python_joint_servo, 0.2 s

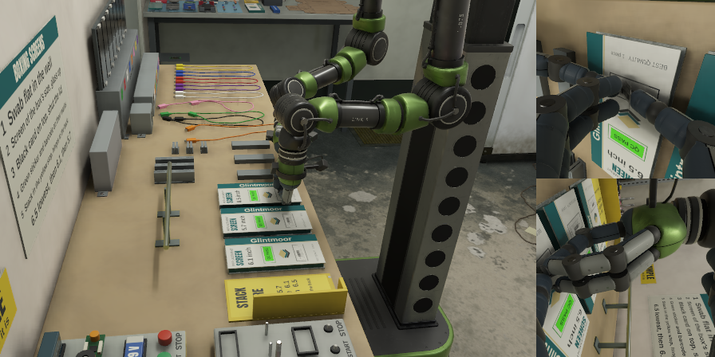R joints -36 -12 96 37 -53 -56, 369 165 900, 22 97 -7, 2 7 100, 126, tips 0 -74 146, 12 75 146, -12 74 147. L joints 9 -14 110 -4 -94 -100, 370 192 836, 0 -59 -81, 2 81 -59, 7, tips 0 12 145, 12 -12 147, -12 -12 147. Torso joints 692. Base. Camera 590 1213 1463, -15 -85 -50, -99 15 5
right.servo_j([-0.624, -0.207, 1.672, 0.649, -0.916, -0.985])
right.gripper.move(0.126)
right.move_thumb(0.000, -0.074, 0.146)
right.move_index(0.012, 0.075, 0.146)
right.move_middle(-0.012, 0.074, 0.147)
left.servo_j([0.153, -0.244, 1.919, -0.069, -1.649, -1.744])
left.gripper.move(0.007)
left.move_thumb(0.000, 0.012, 0.145)
left.move_index(0.012, -0.012, 0.147)
left.move_middle(-0.012, -0.012, 0.147)
torso.move(0.692)
base.move(0.000, 0.000, 0.000)

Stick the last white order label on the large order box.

right.servo_j([-0.624, -0.207, 1.670, 0.647, -0.915, -0.985])
right.move_thumb(0.000, -0.080, 0.144)
right.move_index(0.012, 0.074, 0.147)
right.move_middle(-0.012, 0.074, 0.146)
left.gripper.move(0.010)
left.move_thumb(0.000, 0.015, 0.146)
left.move_middle(-0.012, -0.013, 0.147)
